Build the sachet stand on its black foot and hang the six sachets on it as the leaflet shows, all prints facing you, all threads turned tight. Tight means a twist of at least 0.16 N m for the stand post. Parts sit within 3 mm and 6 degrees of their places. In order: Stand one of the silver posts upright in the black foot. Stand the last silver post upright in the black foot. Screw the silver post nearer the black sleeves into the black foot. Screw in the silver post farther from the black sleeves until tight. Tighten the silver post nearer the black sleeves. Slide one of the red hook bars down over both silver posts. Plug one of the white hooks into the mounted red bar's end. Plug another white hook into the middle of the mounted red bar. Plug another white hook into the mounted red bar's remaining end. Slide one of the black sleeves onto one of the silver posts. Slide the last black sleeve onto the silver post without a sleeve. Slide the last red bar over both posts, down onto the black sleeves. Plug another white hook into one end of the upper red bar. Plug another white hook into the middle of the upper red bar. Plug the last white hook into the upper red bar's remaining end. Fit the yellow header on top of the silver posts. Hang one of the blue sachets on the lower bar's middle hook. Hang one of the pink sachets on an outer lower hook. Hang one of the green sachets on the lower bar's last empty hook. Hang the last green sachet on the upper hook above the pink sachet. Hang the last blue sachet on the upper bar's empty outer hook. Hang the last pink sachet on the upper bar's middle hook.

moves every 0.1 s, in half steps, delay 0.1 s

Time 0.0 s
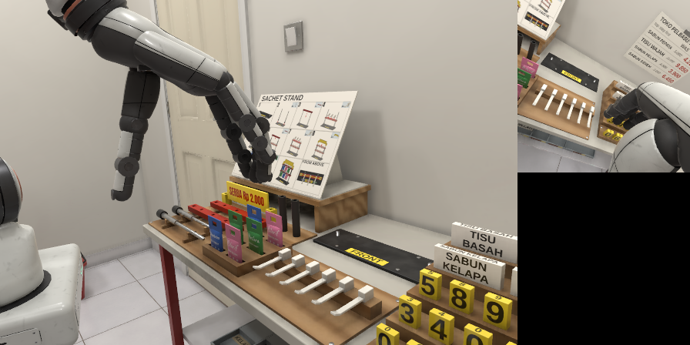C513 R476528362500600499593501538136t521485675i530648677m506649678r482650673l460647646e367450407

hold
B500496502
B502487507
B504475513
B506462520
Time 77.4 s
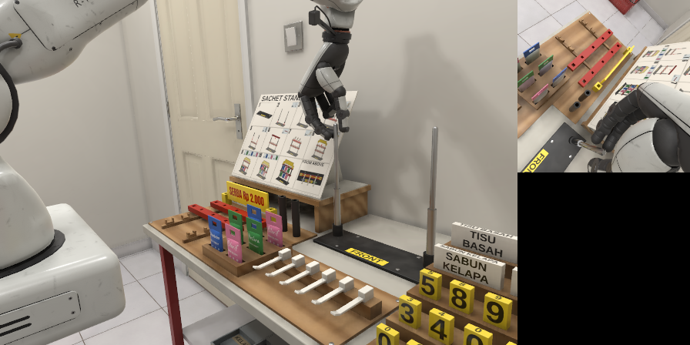C513 R545528465532590471434543562019t521547677i534587678m509587678r486557594l470555584e473452398

R496498490498434502500
R496500494498462502500
R496500496498486502500
hold
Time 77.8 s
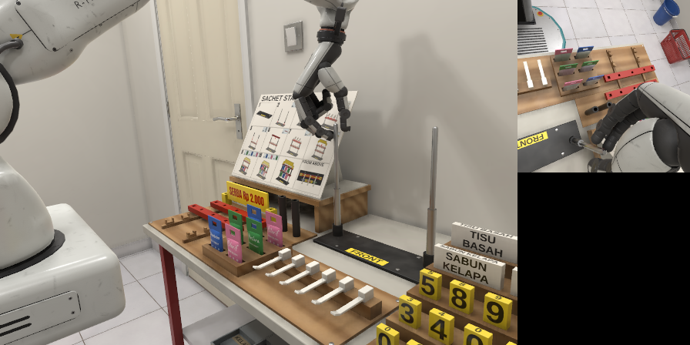C513 R545528465542590490413543524019t521547677i534587678m509587678r486557594l470555584e472452399

hold
hold
hold
R498498496
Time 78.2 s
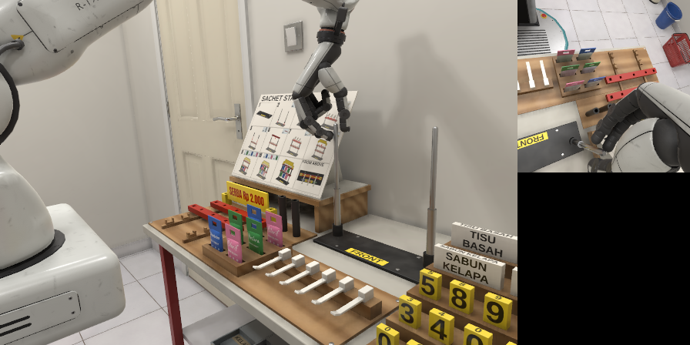C513 R545528465542590489413543523019t521547677i534587678m509587678r486557594l470555584e472453400

hold
hold
R500498496t500503500i500498500m500499500
Rt500506500i500494500m500495500
Rt500506500
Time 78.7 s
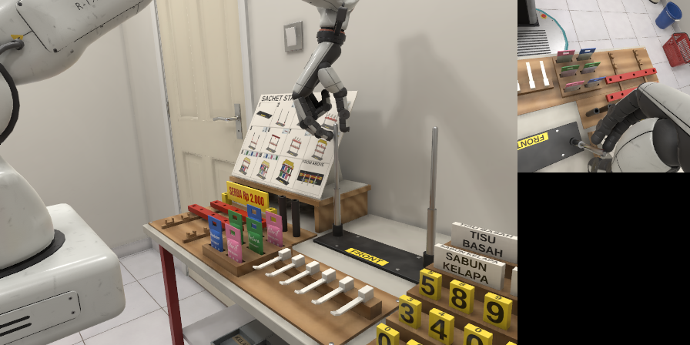C513 R545528465542590489413543523017t521548677i534586678m509586678r486557594l470555584e472453400

Rt500506500i500494500m500495500
Rt500506500i500494500m500495500
Rt500501499i500494500m500495500
Rt500504498i499498499m500499499
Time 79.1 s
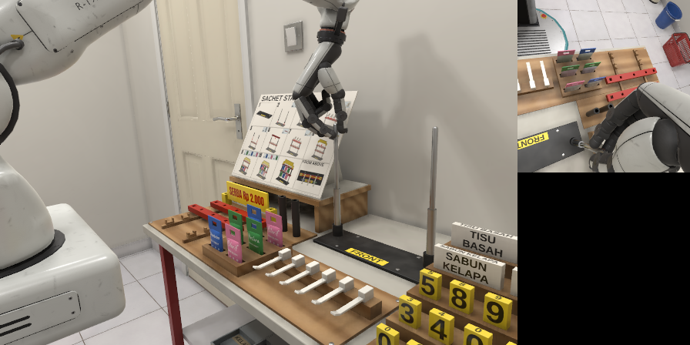C513 R545528465542590489413543523004t521554678i534578679m509580678r486557594l470555584e472453400

Rt501517494i498494497m499494496r500501497l500500498
Rt503528489i497490495m499490494r500500496l501500496
Rt503530488i497489495m499488494r500500496
Rt504530487i498489495m499487494r500500496l501501496
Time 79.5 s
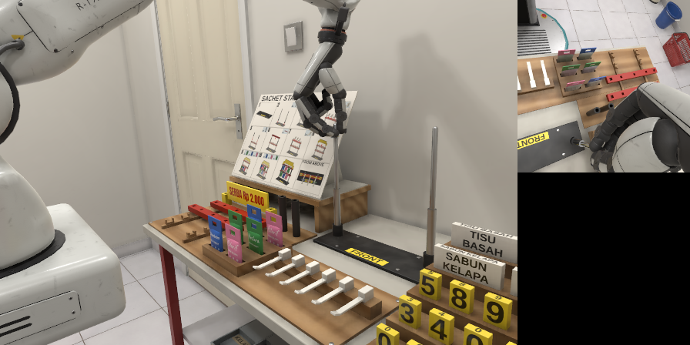C513 R546528465542590489413543523000t521558676i533573676m509578676r486557591l470555582e473453400

R494496500500516500500t504530488i498490496r500500496l501501496
R494496502500540500500r500501496
R492498506500564500500r500501496l500501497
R492498508500584500500r500501496l500501497
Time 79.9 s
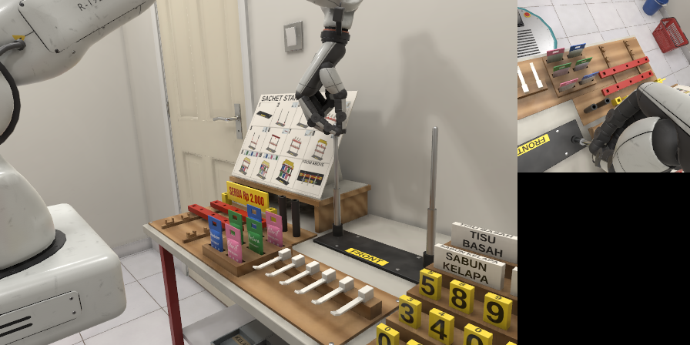C513 R547528464539590481419543539000t521562675i532570675m508571673r486557586l470557577e473453399

R494498508500592500500i498493497r500501496l500501497
R496498510502594500500l500501497
R498498510504594500500i498492497r499502498
R500498510504590498500r499502498l500501499
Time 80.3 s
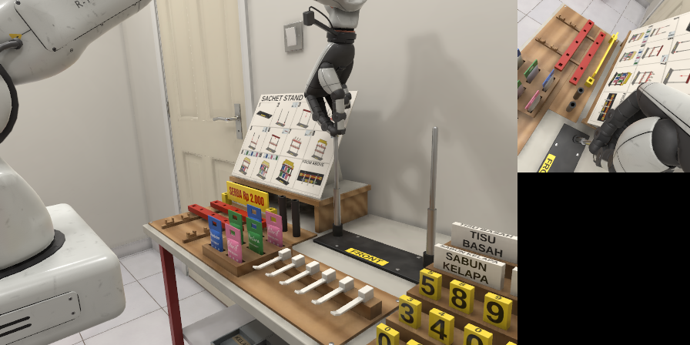C513 R546528463517590460462544582000t520563674i532570675m508570673r486558581l470558573e474452398

R502498510502590496500m500495498l500501499
R504498508502588496500t505526488r500502499
R506496506502590496500
R508496506502590496500t504527488
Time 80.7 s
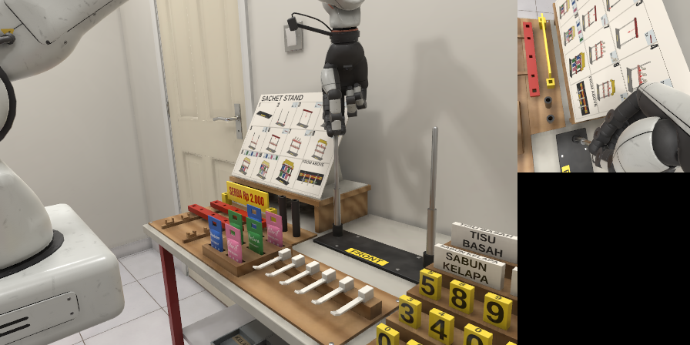C513 R545528464489590458522544587000t521562675i533569675m508570673r486560580l469559572e472447395

R508496504502590496500
R510496502500590496500
R510496500500592496500
R510496498500590496500
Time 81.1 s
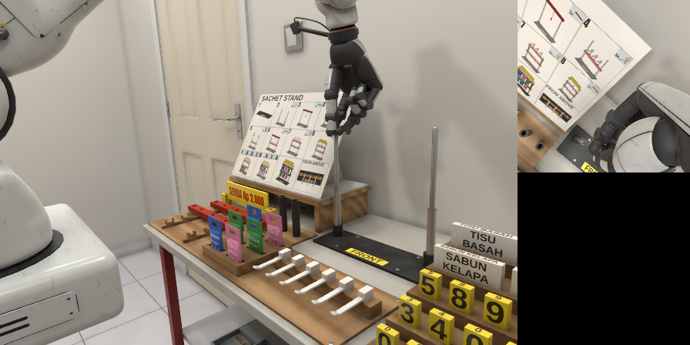C513 R544528464465590474572543554000t521561675i533569675m508570673r486561580l469559572e468442393

R510496496498588496500
R512496492498592498500m500495498
R510496490498596498500
R508496488498598498500
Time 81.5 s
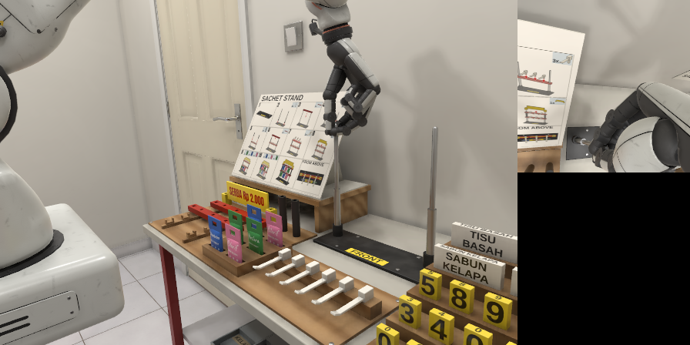C513 R544528465458591503590542495000t521562675i533569675m508570673r486561580l469559572e465439392

R507496486498602500500t504528488i497492496
R505496484496606500500
R501496484496610500500
R499496482498612502500
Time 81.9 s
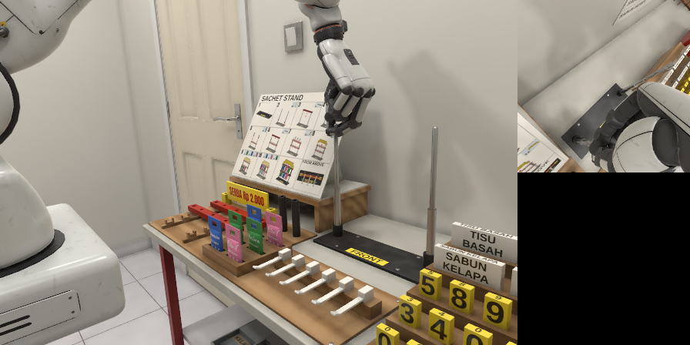C513 R544528466473591532562542433000t522562675i532569675m508570674r486561580l469559572e464439393

R497496482498614502500
R493496482498614502500
R491496484498612504500
R489496484500612504500
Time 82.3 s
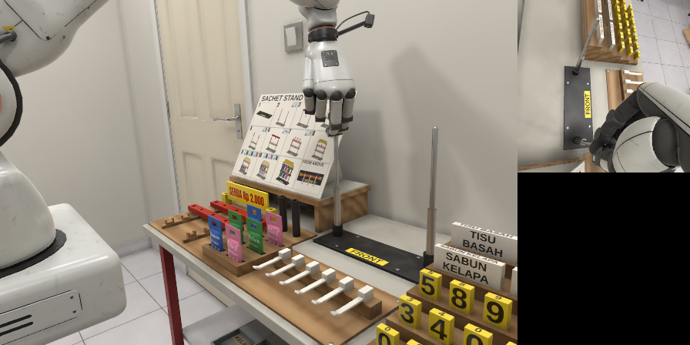C513 R546528466507590542492543410000t521562675i532569675m508569674r486561580l469559572e465443397

R487496486500612504500
R486496491500600504500
R486496491500578504500
R488496490502552502500
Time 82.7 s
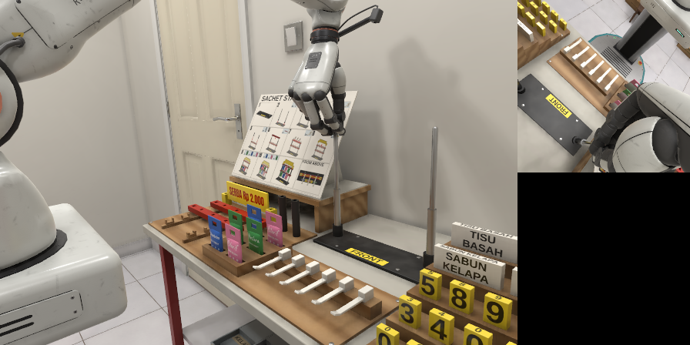C513 R546528466534590526432543441000t521561675i532568675m508568673r486561580l469559572e469449400

R488496490502526502500
hold
hold
hold
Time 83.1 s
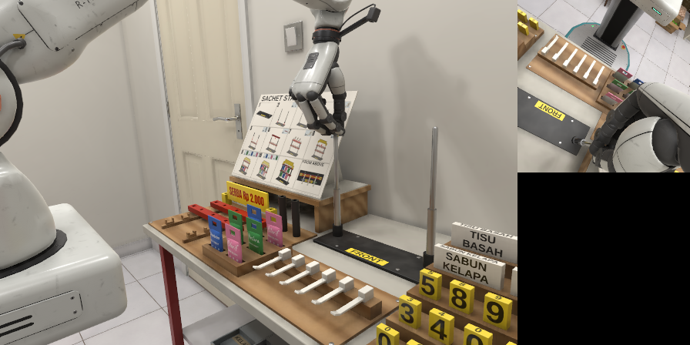C513 R547528465538590521422543454000t520561675i532568675m508568673r486561580l469559572e470451400

Rt504520491i500498498m500501499r499499502l501499502
Rt503502498i501508502m501510503r500498506l501499505
Rt501488501i502516503m501515504r500497511l502496508
Rt501485502i502518504m501517505r500498507l501498506
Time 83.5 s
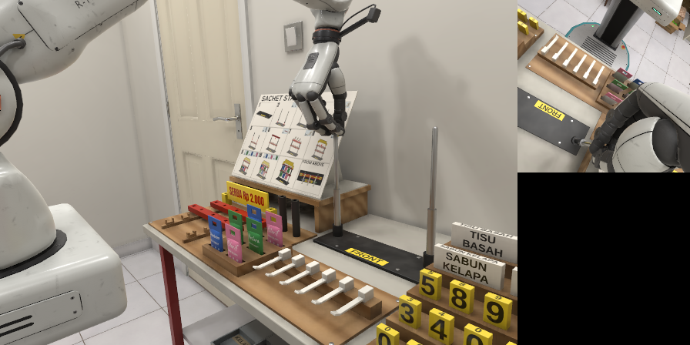C513 R546528465537590521422543454000t521558675i532570675m508570673r486559584l470558576e470451400

Rt500487501i502517503m501519505l500499503
Ri500507501m501508502r500500503l500500502
Rt500499500i500501500m500501500l500500503
R500500498500498500500t500502500i500498500r500500503
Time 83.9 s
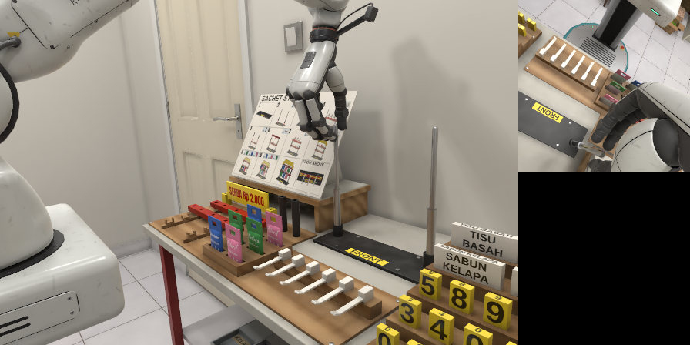C513 R545528464537590521422543454024t521544677i534589678m509589678r486558591l470556581e470450400

R500498496500478500500m500498500l500500502
R502498494500454500500m500499500
R506496492500428500500l501500501
R506496492500406500500
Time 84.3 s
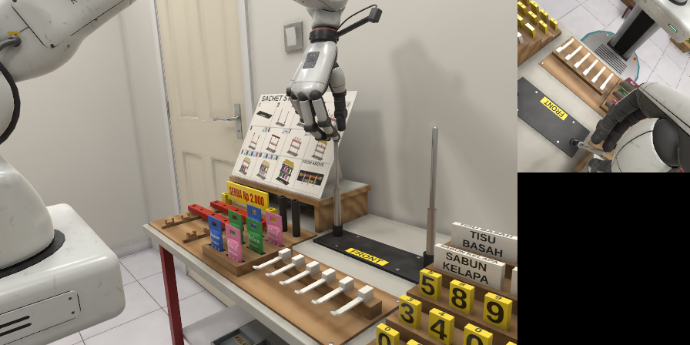C513 R545528465531591529435542437020t521546677i534587678m509587678r486558593l469556584e469449399

R508496492500392500500
R508498494500390500500
R510498498500390498500
R510498500500388498500
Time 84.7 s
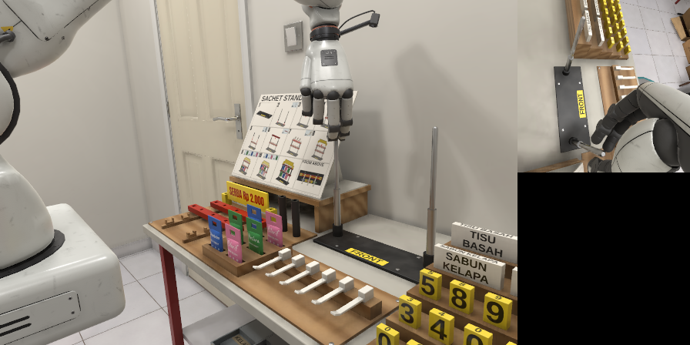C513 R545528464500590543501543410020t521546677i534587678m509587678r486558593l470556584e466444397

R508498502500390498500
R508496504500390498500
R506496506500390498500
R506496506502392498500
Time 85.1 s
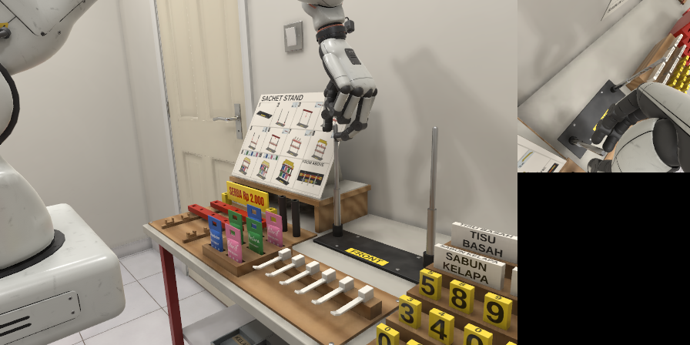C513 R545528464468591527568542440020t521546677i534587678m509587678r486558593l470556584e465440394

R504498508502398498500
R500496508502402498500
R498496508504404498500
R498496506504410498500
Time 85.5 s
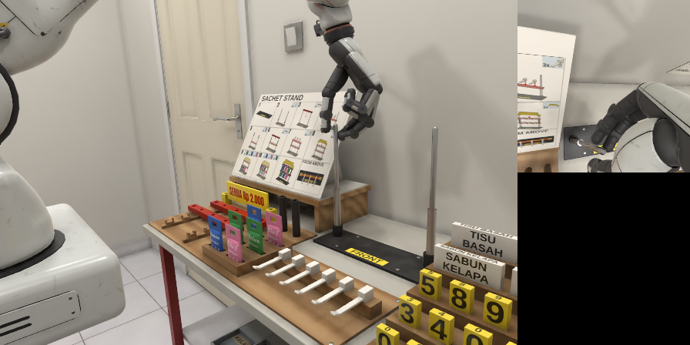C513 R545528465458590495590543505020t521546677i534587678m509587678r486558593l470556584e466440393

R498498506504414498500
R496498506504412500500
R494498504502412502500
R492498504502412500500
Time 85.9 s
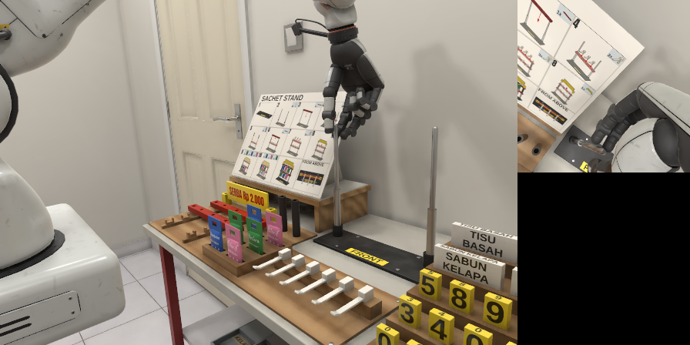C513 R546528465470590470567543561020t521546677i534587678m509587678r486558593l470556584e468442393

R492498504504412500500
R490498502502412502500
R490498500502412502500
R490498498500412504500
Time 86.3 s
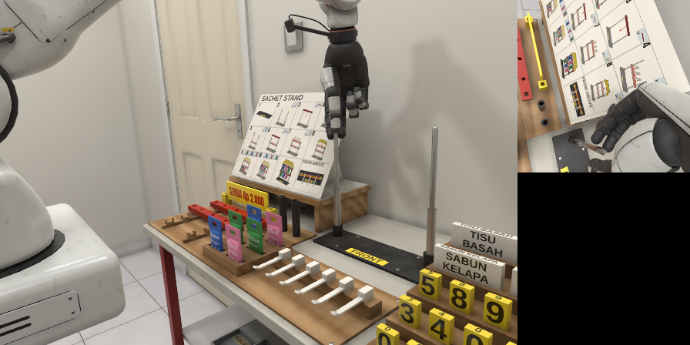C513 R545528465495590457515543589020t521546677i534587678m509587678r486558593l470556584e470446395

R490498496500410504500
R490498496500408502500
R490498494500408502500
R490498492500408502500
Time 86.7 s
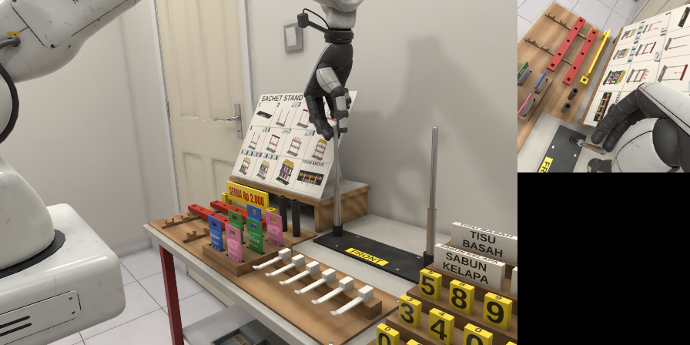C513 R545528465523590464455543578020t521546677i534587678m509587678r486558593l470556584e472449397

R492500490498408502500
R494500490498418502500
R496498492496434502500
R496498494496458502500
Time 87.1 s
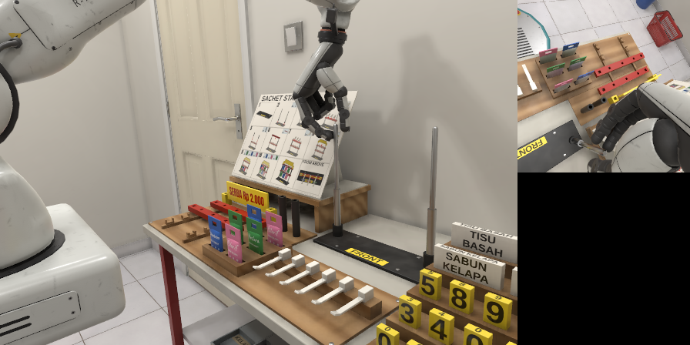C513 R545528465541590485417544534020t521546677i534587678m509587678r486558593l470556584e472451399

R496498496498484502500
R498500496498498502500
hold
Rt500501500i500498500m500499500
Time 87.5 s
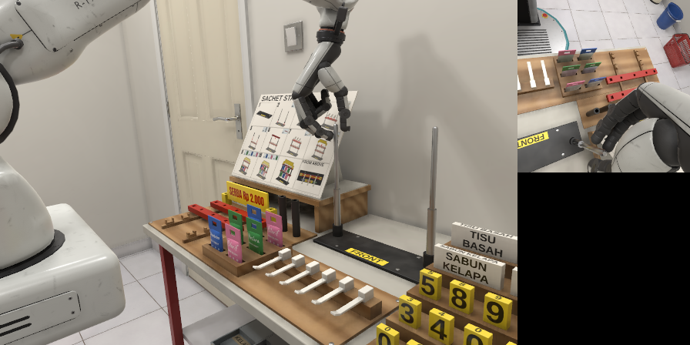C513 R545528465542590490412543522020t521546677i534587678m509587678r486558593l470556584e472452399

R498498498t500505500i500494500m500495500
Rt500505500i500494500m500495500
Rt500505500i499493500m500494500
Rt500505500i499493500m500495500
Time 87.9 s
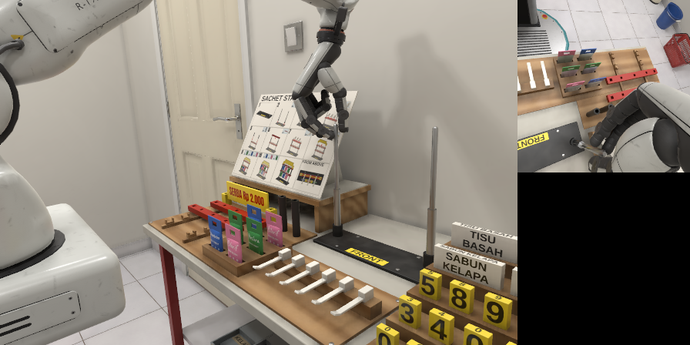C513 R545528465542590489413543522010t521550677i534581679m509582678r486558593l470556584e472453400

Rt500505500i500493500m500494500
Rt500501499i500498499m500499499
Rt501511496i499495497m499495497r500500498l500500499
Rt502522492i498492496m499491495r500500496l500500496
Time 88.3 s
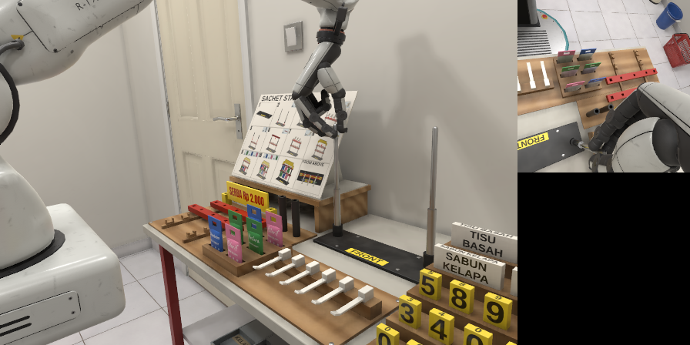C513 R545528465542590489413543522003t522552677i534575678m509579678r486558593l470556584e472453400

Rt502523492i498490496m499489495r500500496l501500496
Rt502524490i498491496m500490495r500500496l501501496
R496498500500516500500t503526489i497491496m500489494r500500496l501501496
R494498502500538500500t503526489i497492497r500501496
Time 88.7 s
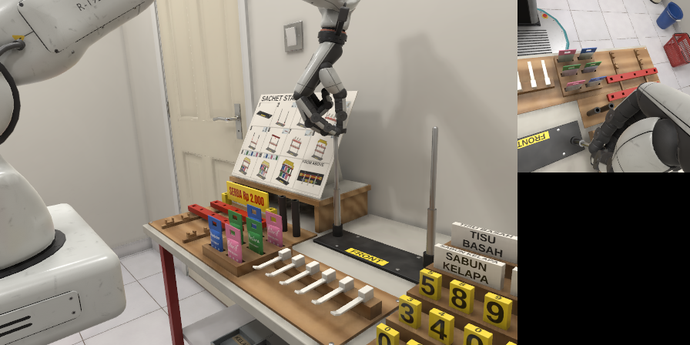C513 R546528465542590489413543523000t522558675i533569675m508574676r486557588l470557579e473453400

R496496504500562500500t503526489m499490495r500501496l500501497
R496496504500582500500i498492496r500501496l500501497
R500496506502592500500
R500496508502594498500t503526489i498491496m500491496r499501497l500501497
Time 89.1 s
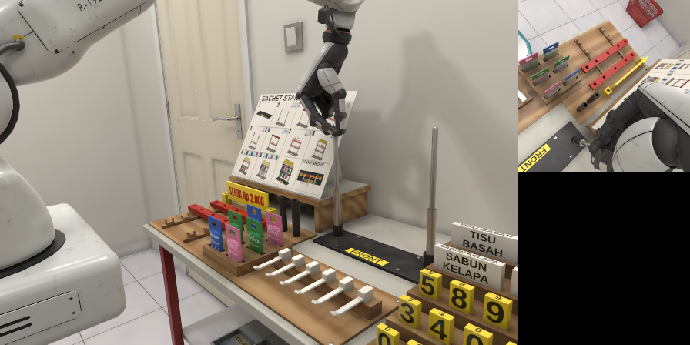C513 R546528464531590469435543562000t522559675i532569675m508572675r486558583l470558575e474453399

R500496508502592498500
R500496508504592498500r499502498l500501498
R502496506504592498500t504525489i497491496
R504496506502588498500m499494497r500502499
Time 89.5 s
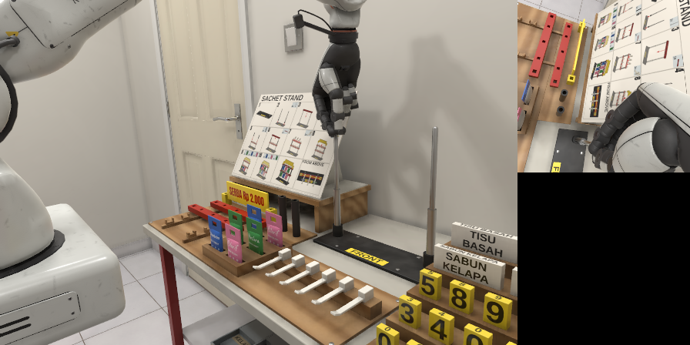C513 R545528464504590457491544590000t520561674i533569676m508569674r486560580l469559572e473450396

R506496506502588496500
R508496504502590496500m500494497r500501499
R510496502502590496500
R510496500500590496500i498491496
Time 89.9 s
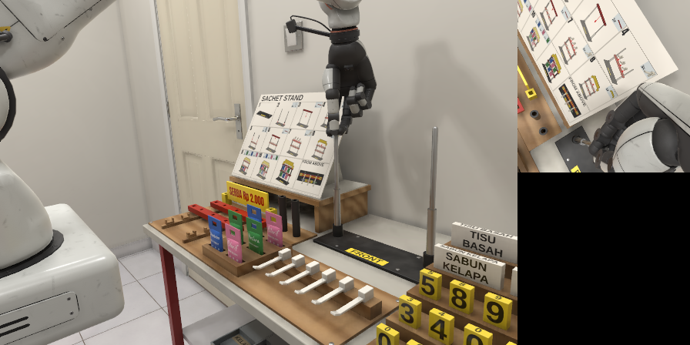C513 R545528464476590464549543576000t520560674i532568675m508568673r486561580l469559572e470445394

R510496498500590496500
R510496496500590496500
R510496494500590496500
R508496492498592498500
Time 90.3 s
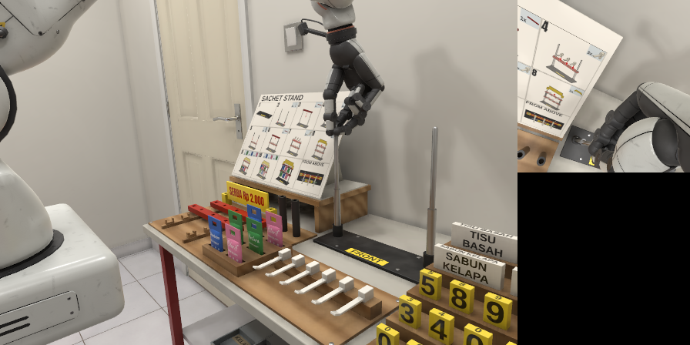C513 R544528465460590487586543529000t521560674i533567675m508568673r486561579l469559572e467440392

R508496490498596498500
R506496488498598498500t503526489
R505496486498602500500
R503496486496606500500
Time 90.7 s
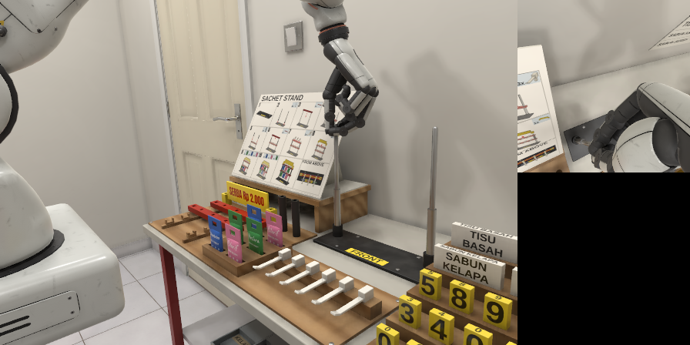C513 R544528465462591518583542464000t522560675i533568675m508568673r486561579l469559572e464438392

R499496484496610500500
R497496484498612500500
R495496484498612502500t503526489
R493496484498612504500
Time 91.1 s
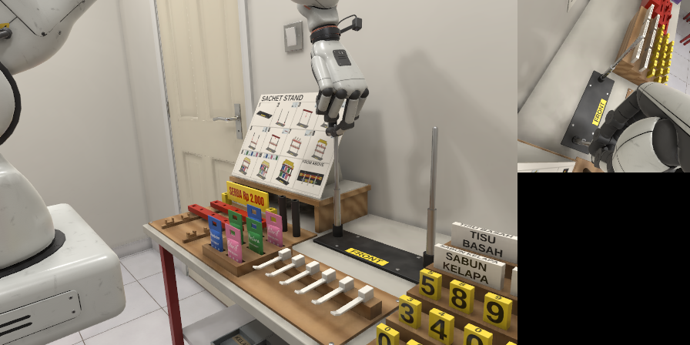C513 R545528466488590541531543415000t522560675i533568675m508568673r486561579l469559572e464440395

R491496486498614504500
R489496486498610502500i497491496
R488496488500612502500
R488496490500604504500
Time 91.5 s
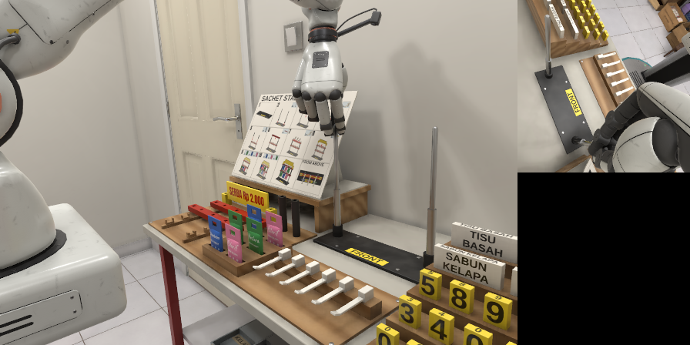C513 R546528466522590537457543420000t520560675i532566675m508568673r486561579l469559572e467446398

R488496492502580504500t505527488m499494497
R490496492502556502500
R490496490502526502500
hold
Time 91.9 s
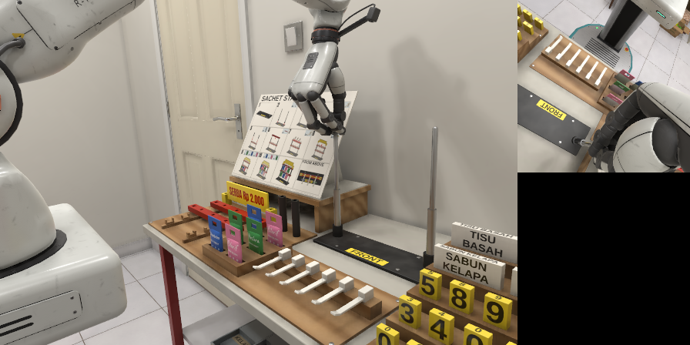C513 R546528465538590521423543453000t518560675i532565675m507568673r486561579l469559572e470450400

hold
Rt507526490i498495498m500495498r499500500l500500501
Rt506513495i500503501m501503501r500498503l500500503
Rt504496500i503516503m501514503r500497509l502497510
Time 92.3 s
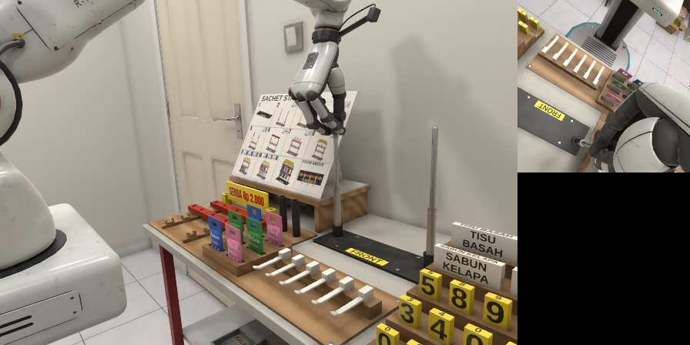C513 R546528465537590521423543453000t517559675i531565675m507567673r485561580l469559572e470451400

Rt504487501i503520503m501519504l501497506
Rt504487502i503520504m501518505r500499505l500499503
Rt502490501i500512501m501512503r500500503l500500502
Rt501496501i499503500m500503501r500500503
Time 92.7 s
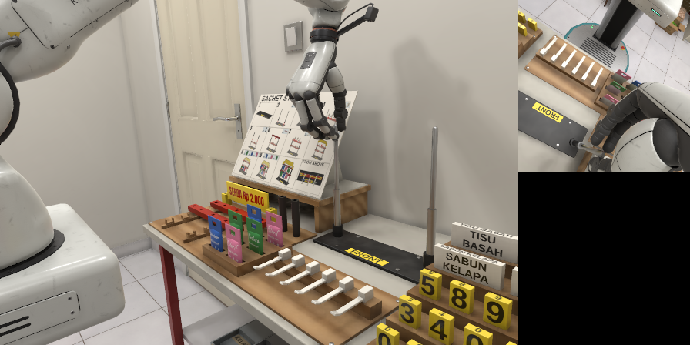C513 R545528464537590521423543453019t521547676i535586678m509586678r486558588l469557580e470449400

Rt500501500i499499500m500499500r500500503l501500502
R500492498500494500500i500498500r500500503l501500502
R500478496500476500500l500500502
R502468494500452500500r500499502
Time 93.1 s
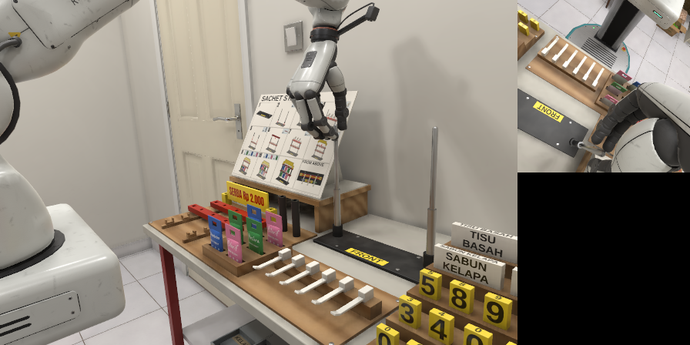C513 R545527465536591523424543450020t522546677i534587678m509587678r486558592l470556583e470450400

R504464492500426500500l501499501
R506466492500410500500l501499501
R508472494500404500500
R512482492498406498500
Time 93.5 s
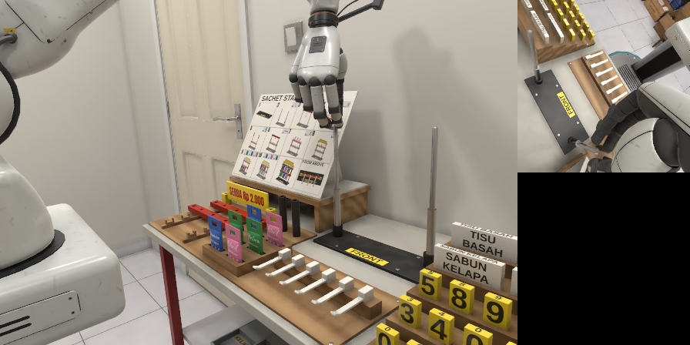C513 R545520464518590539463543417019t522546677i534586678m509587678r486557594l470555584e467445398

R519490483498404498500
R525496473500404498500
R535498461500406498500
R540496452500408498500
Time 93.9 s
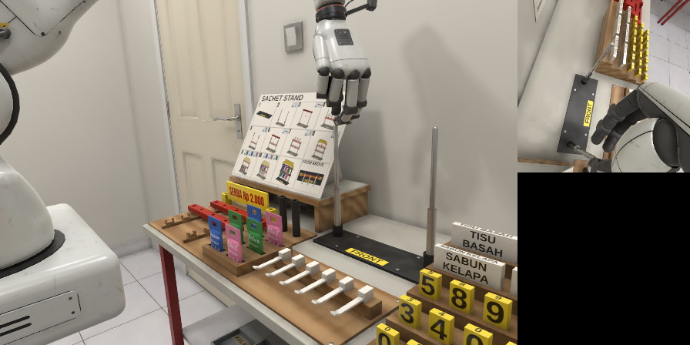C513 R548519461487591540528542414019t522546677i534586678m509587678r486557594l470555584e465440394

R542496452500406498500
R542498452500406498500
R540498456500408498500
R538496457502410498500
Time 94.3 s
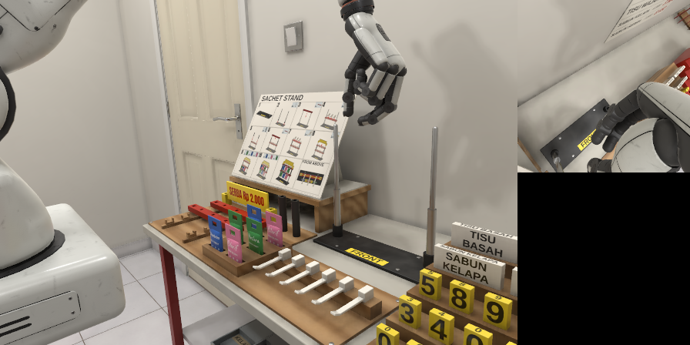C513 R556519450463591521577542452019t522546677i534587678m509587678r486557594l470555584e467438387

R534496459502412498500
R532496459502414498500
R533498461502414498500
R531500461504416498500
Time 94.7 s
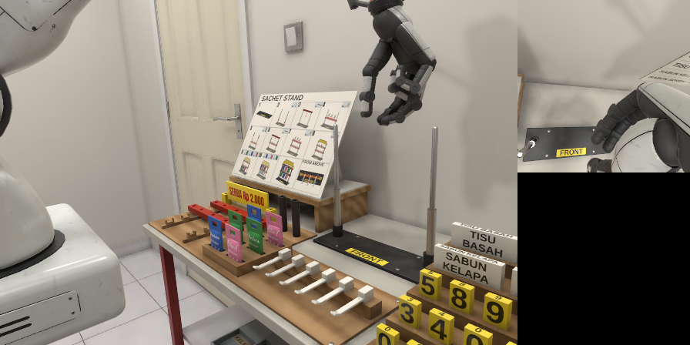C513 R563518440458590493590543511019t522546677i534587678m509587678r486557594l470555584e472439383

R529498463504420498500
R525496463502422500500
R523498463502422500500
R523500461502422500500
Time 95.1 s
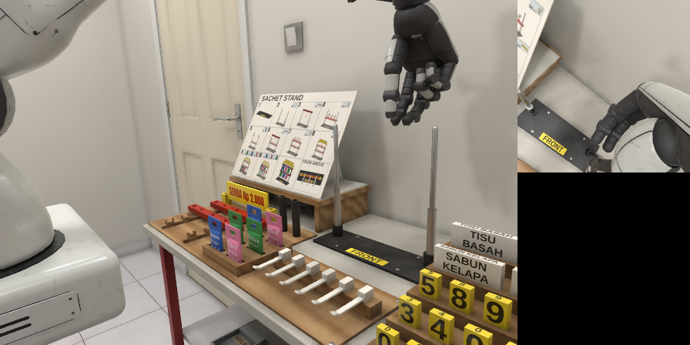C513 R570518431469590470567543561019t522546677i534587678m509587678r486557594l470555584e477442380

R522498459502422500500
R522498459500422502500
R520500459500422502500
R517502461500420502500
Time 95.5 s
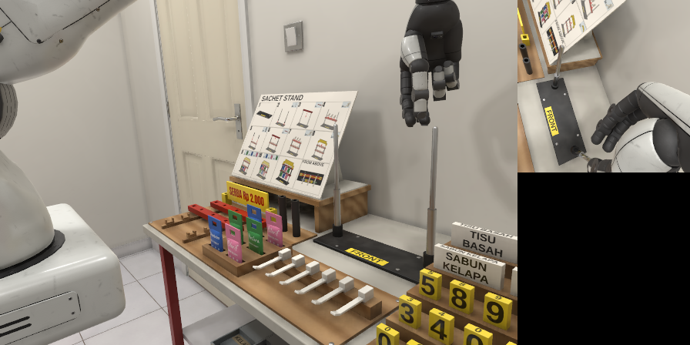C513 R576518422492590458521543588019t522546677i534587678m509587678r486557594l470555584e484449378

R511500468500420502500
R505500476498416502500
R495504484498416502500
R490506492498418502500
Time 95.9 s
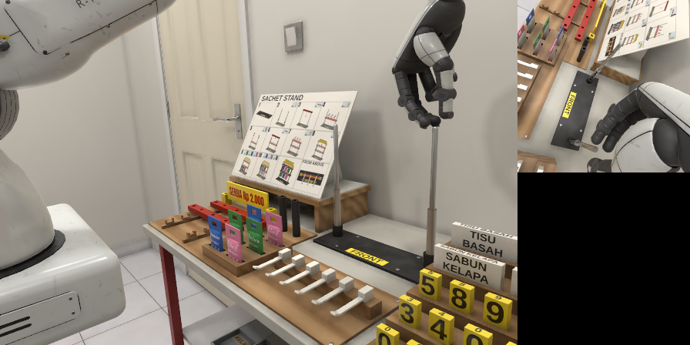C513 R580518416518590461465543583019t522546677i534587678m509587678r486557594l470555584e489457378

R488504494498430502500
R490502494498450502500
R492500496498476502500
hold
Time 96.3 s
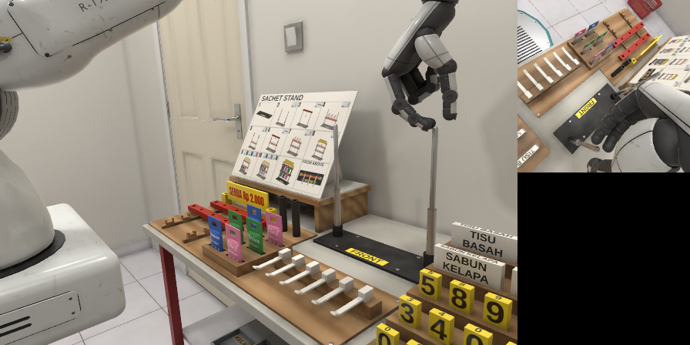C513 R580519416534590473431543559019t522546677i534587678m509587678r486557594l470555584e490459379

hold
hold
R498500498498500500500
hold
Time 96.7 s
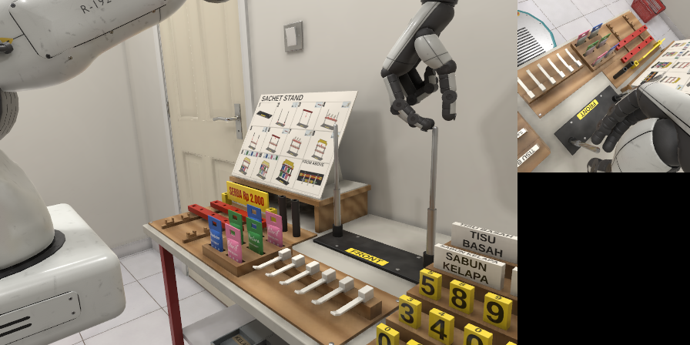C513 R580519416533590473430543558019t522546677i534587678m509587678r486557594l470555584e490460379

R496504498
R496510498
R498520498
R498532498
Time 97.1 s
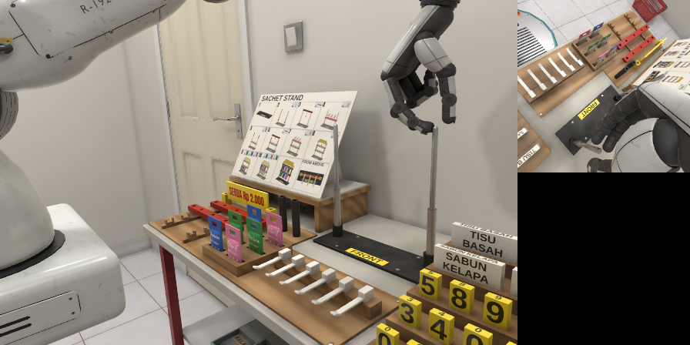C513 R580521416533590472430543557019t522546677i534587678m509587678r486557594l470555584e490460379

R498532498
R496524498
R496512498
hold
